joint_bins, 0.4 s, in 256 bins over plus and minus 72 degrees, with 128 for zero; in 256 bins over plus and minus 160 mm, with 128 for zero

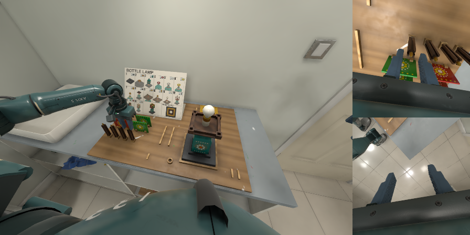R joints 107 73 -79 108 -75 114 -23, 379 -361 364, 0 1 -100, 88 -47 0, 63. L joints 79 64 -88 100 -96 83 -145, 453 339 133, 0 0 -100, 3 100 0, 30. Torso joints 414. Base. Head 12 43. Camera 110 17 568, 72 15 -68, 21 -98 0

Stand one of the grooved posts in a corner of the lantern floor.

128 128 128 128 128 128 128 145 124 126 123 125 125 120 128 70 128 128 128 128 128 128
